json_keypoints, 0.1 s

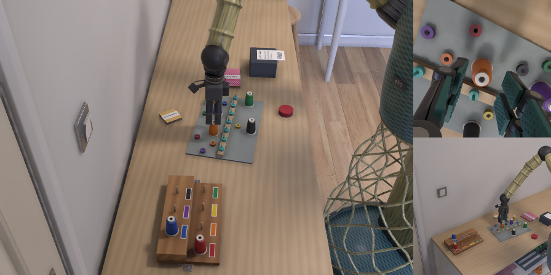R 665 -295 93, 0 0 -100, -36 -93 0, 45. Base. Camera 1066 863 1080, -23 -71 -67, -95 31 0
{"arm": {"points": [664.7, -294.9, 213.1, 676.7, -265.3, 93.0, 653.7, -325.5, 93.2]}, "base": [0.0, 0.0, 0.000]}

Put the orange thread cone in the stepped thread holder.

{"arm": {"points": [665.0, -295.2, 205.8, 676.9, -265.7, 85.7, 653.8, -326.0, 85.9]}}
